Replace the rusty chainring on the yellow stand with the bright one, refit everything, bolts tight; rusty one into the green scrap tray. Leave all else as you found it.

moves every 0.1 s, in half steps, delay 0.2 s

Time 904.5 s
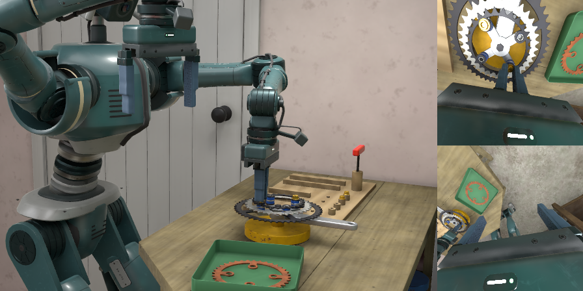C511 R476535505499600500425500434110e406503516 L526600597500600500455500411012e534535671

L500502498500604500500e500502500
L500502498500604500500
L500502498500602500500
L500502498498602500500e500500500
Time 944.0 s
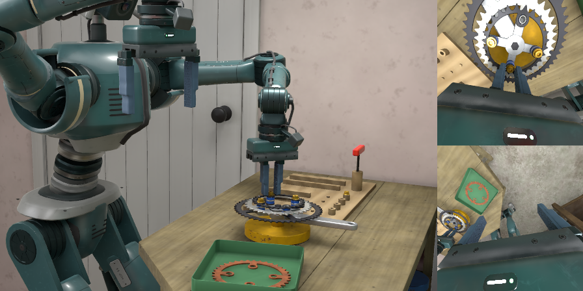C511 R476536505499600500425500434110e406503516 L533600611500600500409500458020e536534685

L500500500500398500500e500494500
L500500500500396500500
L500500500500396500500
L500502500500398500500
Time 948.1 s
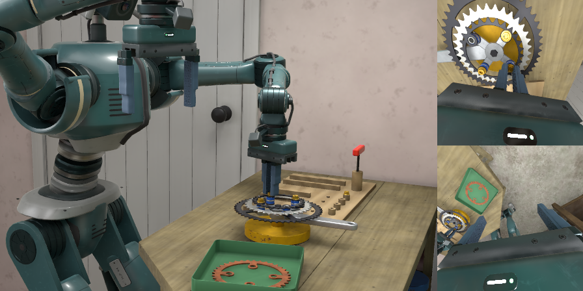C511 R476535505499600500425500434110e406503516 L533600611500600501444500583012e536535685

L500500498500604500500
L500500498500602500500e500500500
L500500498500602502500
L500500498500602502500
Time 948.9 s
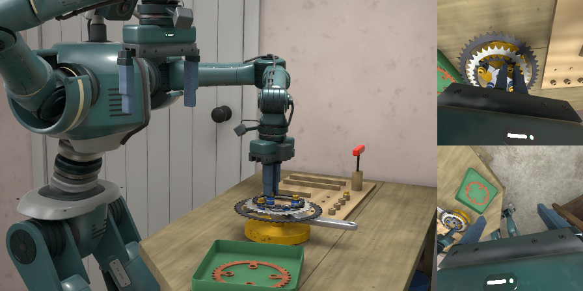C511 R476535505499600500425500434110e406503516 L533600611500600501582499558012e536536685

L500500500500558500500
L500500500500534500510
L500500500500514500508
hold
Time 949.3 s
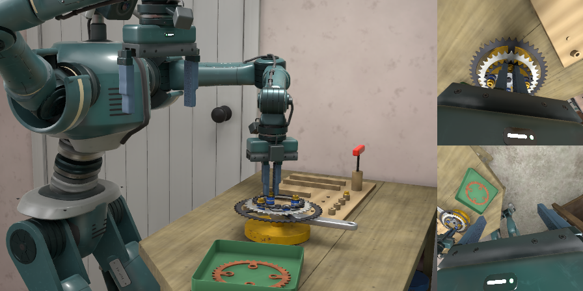C511 R476535505499600500425500434110e406502516 L533600611501600500599499517012e536536685

hold
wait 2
L504492503500496500500
L509482507500488500500
L522476519500466500500
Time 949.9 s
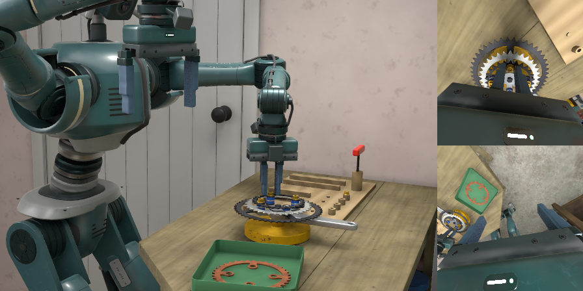C511 R476535505499600500425500434110e406502516 L533600611501600500599499514020e536536685

L538480535500442500503
L552488549500418500500e498490546
L563496559500402500500e495488552
L566500563500396500500
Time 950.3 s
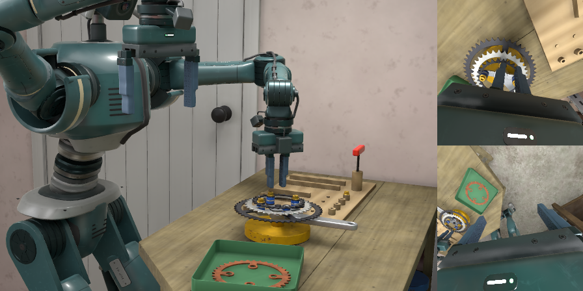C511 R476535505499600500425500434110e406503516 L539596617500600500589499545023e535534692

L566500563500396500500
L568500564500394500500
L566500563500394500500e493500539
L566500563502394500500e491494535
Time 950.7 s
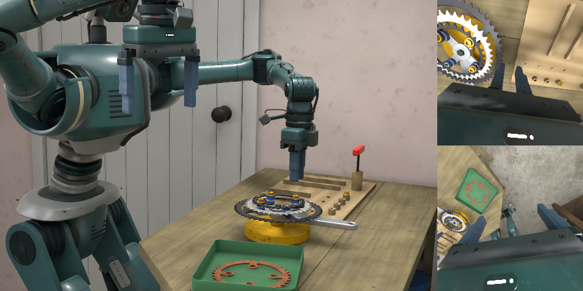C511 R476535505499600500425500434110e406503516 L553596631500600500530500595023e534534704

L568502564502394498500e492498529
L568502564500396498500e492504527
L566500563500396500500e493500521
L566500563500394500500e494500517
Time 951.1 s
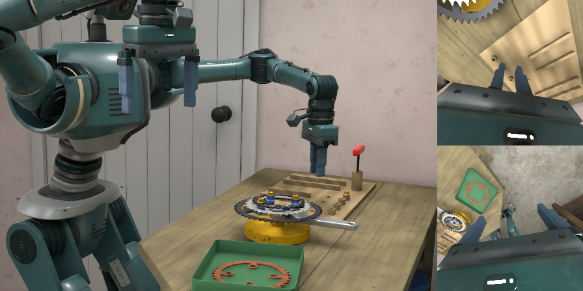C511 R476535505499600500425500434110e406502516 L568596645500600501451499587023e532534711

L567502561502396498500e497500508
L557516554502410498500
L547530543500426500500
L531550528500450500500
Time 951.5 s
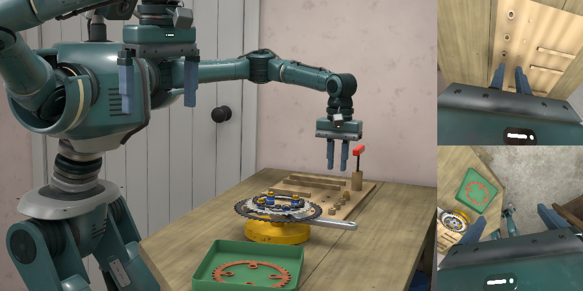C511 R476535505499600500425500434110e406503516 L582596659500600501404500527023e531534713

L516562516500474498500
L507552507500490498500
L502532502
L500514498500500500500
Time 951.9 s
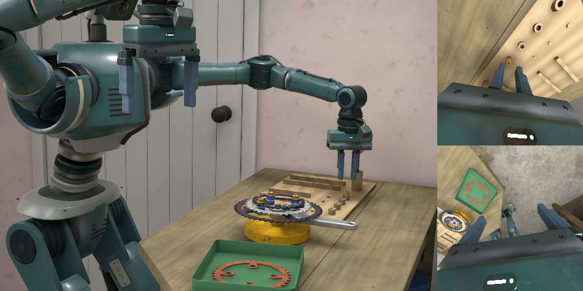C511 R476535505499600500425500434110e406503516 L588606665500600501400500496023e532539712

L500504498
hold
hold
L500508502500500500497
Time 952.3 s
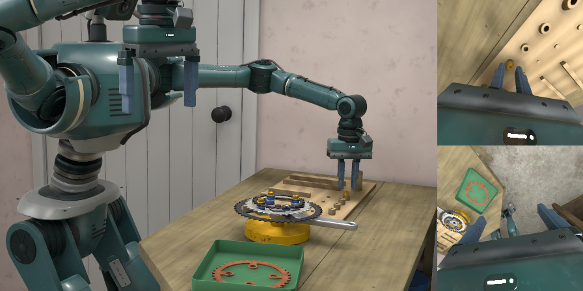C511 R476535505499600500425500434110e406503516 L588611665500600501400500494023e532541712

L500516502
L500518502
L500516500
hold
L500502500
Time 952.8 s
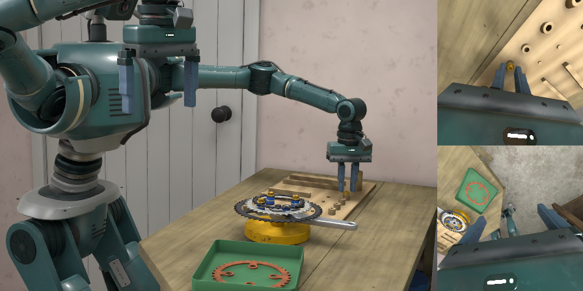C511 R476535505499600500425500434110e406503516 L588614665500600501400500494020e532542711

L500500500500500500489
hold
hold
hold
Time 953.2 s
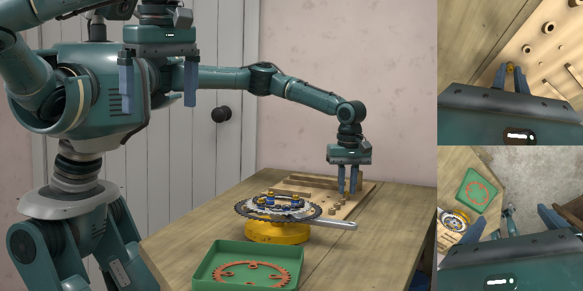C511 R476535505499600500425500434110e406503516 L588614665500600501400500494012e532543711

hold
L500500500500500500497
L500500500500500500497
L500500500500500500497
L500500500500500500497
L500498500500500500497
L500490500500500500497
L500480500500500500497
L500466500500500500497e499480504
L500454500500500500497e499476506
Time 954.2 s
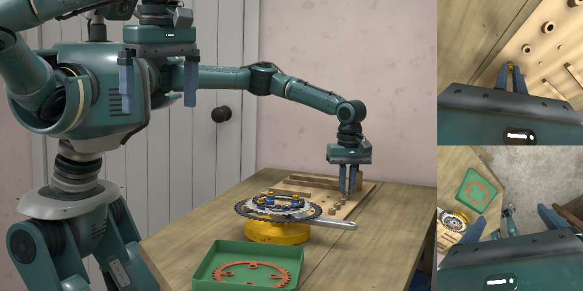C511 R476535505499600500425500434110e406503516 L588614665500600501400500494012e532542711

L498440498500498500497e497472506
L495432493500492500497
L483438478500474500497
L471456458500456500497
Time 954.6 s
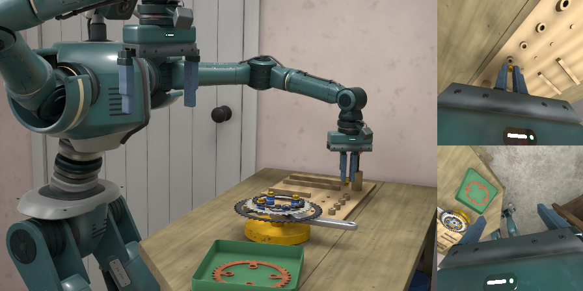C511 R476536505499600500425500434110e406503516 L588602665500600501400500493012e532536713

L458476436500434500497
L446492420500416500497e508490473
L441500411500406500497e509486463
L438500407500400500497e510486453
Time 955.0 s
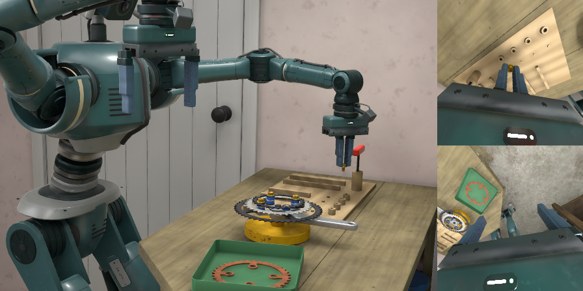C511 R476535505499600500425500434110e406503516 L582593656500600500408500462012e532533711

L438500405500398500497
L438500407500398502497
L438500407498400502497
L438500407498400500497e505492432
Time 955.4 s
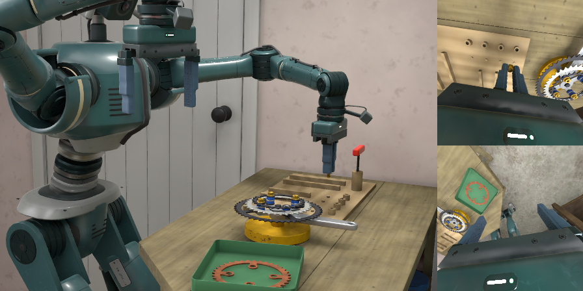C511 R476535505499600500425500434110e406503516 L567593633501600501466501406012e535531698

L438500407500400500497e500486425
L438500407500400500500e496490423
L441500411500402500500e492494424
L445500416500408500497e487494428
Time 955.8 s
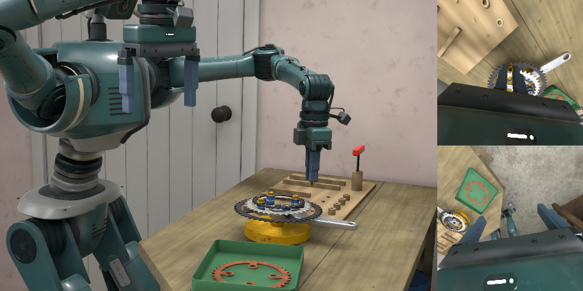C511 R476536505499600500425500434110e406502516 L554593612500600501539501408012e535529681

L453500429500422500500e486496438
L463500445498438500500e487494446
L476504465498458500500e491496464
L487508480500478500500e494504481
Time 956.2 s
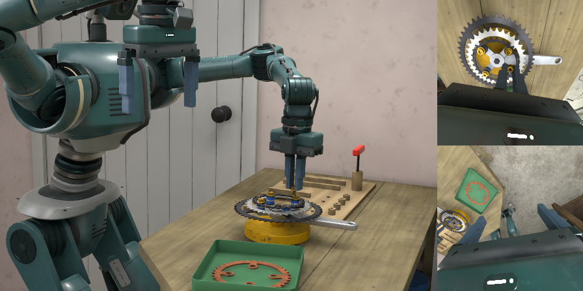C511 R476535505499600500425500434110e406502516 L542593595500600501586501450012e532527667

L493506491500490500500
hold
hold
hold
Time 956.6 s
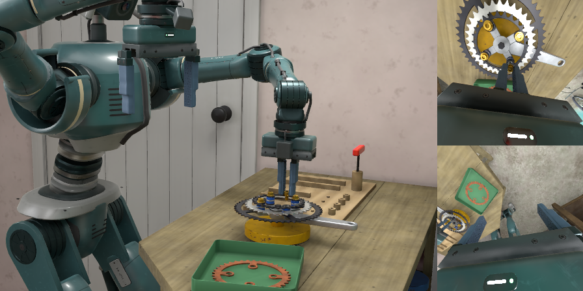C511 R476535505499600500425500434110e406503516 L540594591500600500593500464012e531528664

L500508500500498500500
L500514500500496500500
L500514500500496500500
L500510500
L500508500500498498500
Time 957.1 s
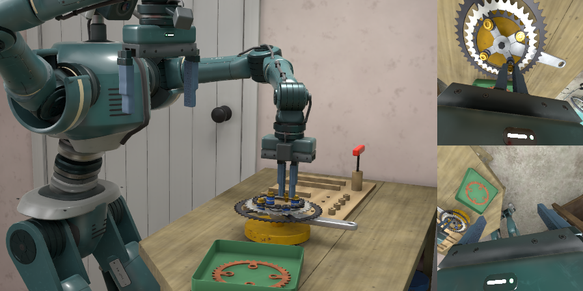C511 R476535505499600500425500434110e406503516 L540596591500600500594500466012e531529664

L500506500
L500506498
L500508498
L500510500
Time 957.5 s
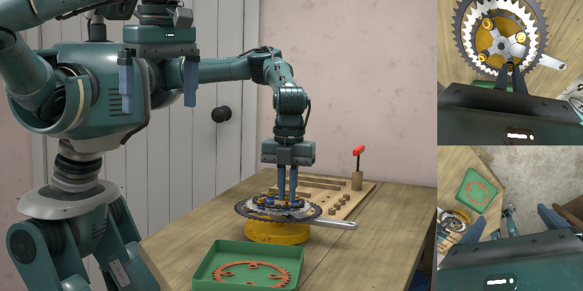C511 R476535505499600500425500434110e406503516 L540598591501600500594499467012e531530664

L500510500
hold
hold
hold
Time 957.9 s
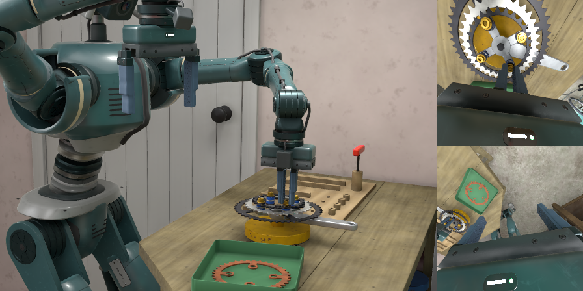C511 R476535505499600500425500434110e406503516 L540600591501600500594499467012e531530664

L500502500500516500500
L500502500500534500500
L500502500500560500497
L500502500500584500497e501506504
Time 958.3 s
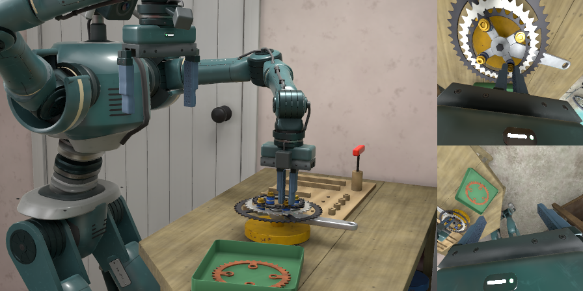C511 R476535505499600500425500434110e406503516 L540600591501600500590500456012e532531664

L500502500500596502497
L500502500500602502500e500502498
L500502500500602500500
L502502500500602500500
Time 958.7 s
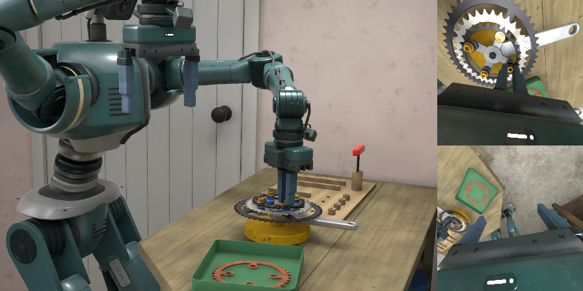C511 R476535505499600500425500434110e406503516 L540600591500600500540500409012e532532664

L502502498500602500500
L502502498500602500500e500504500
L502502498500602500500
L500502498500602500500
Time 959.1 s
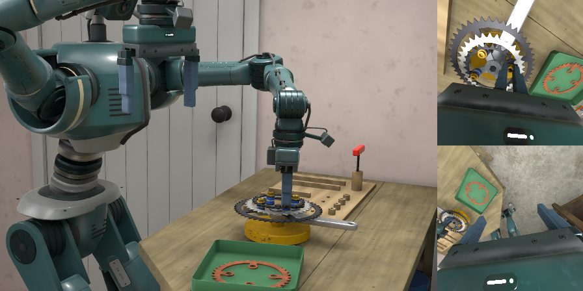C511 R476535505499600500425500433110e406502516 L540600591500600500465500406012e532534664

L500502498498602500500e501504504
L500502498498604500500
L500502498500604500500
L500500498500602500500e500504500
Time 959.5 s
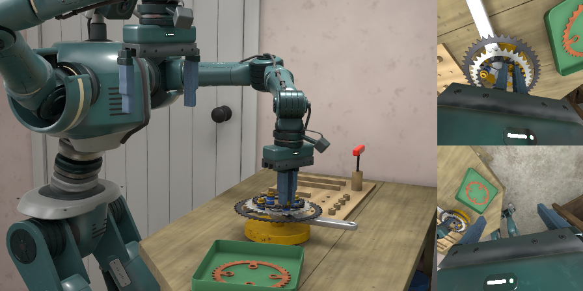C511 R476535505499600500425500433110e405502516 L540600591500600500409500458012e532535665

L500500498500602500500
L500500498500602500497
L500500498498602500497e500500498
L500500498498602500500
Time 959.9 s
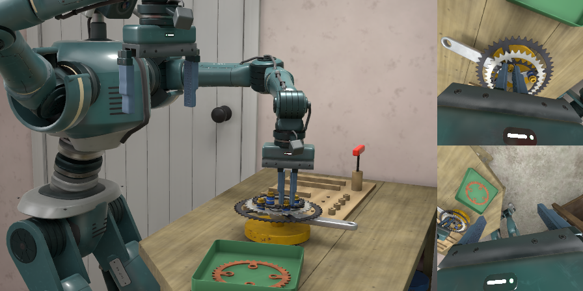C511 R476535505499600500425500434110e405502516 L540600591500600501406500534012e532536665

L500500498500602500500
L500500498500604500500e500504500
L500500498498604500500
L498500498498602500500
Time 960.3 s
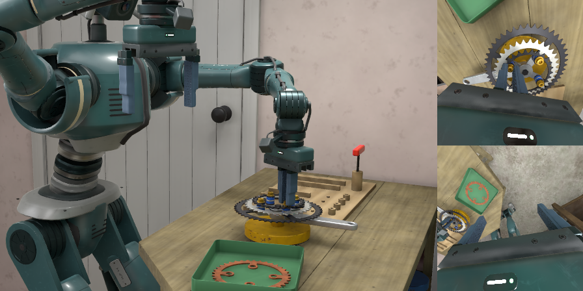C511 R476535505499600500425500433110e406502516 L540600591500600500457500590012e532536665

Re500500502 L498500498500602500500e500498500
L498500498500602500500
L500500498500602500497
L500500498500602500500e500502502
